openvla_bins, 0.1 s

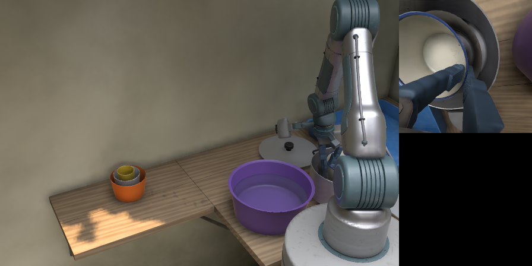R 433 114 1722, 17 85 49, -98 13 12, 4. Base. Camera 1906, 0 -85 -52

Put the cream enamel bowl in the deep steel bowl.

128 133 131 128 128 128 0 128 128 128
